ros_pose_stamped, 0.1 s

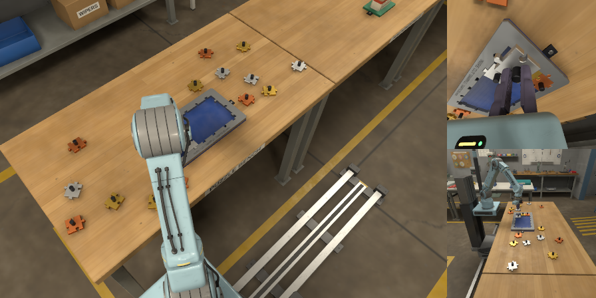R 468 -250 84, -1 1 -100, 57 82 0, 13. Base. Camera -115 69 1060, 39 -38 -84, -69 -72 1
pose: {position: {x: 0.4680, y: -0.2501, z: 0.0840}, orientation: {x: -0.299, y: -0.954, z: -0.003, w: 0.005}}
gripper: {position: 0.0132}
base: {forward: 0.0000, left: 0.0000, turn_left: 0.000}

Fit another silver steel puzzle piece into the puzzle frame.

pose: {position: {x: 0.4733, y: -0.2750, z: 0.0680}, orientation: {x: -0.293, y: -0.956, z: -0.003, w: 0.003}}
gripper: {position: 0.0003}
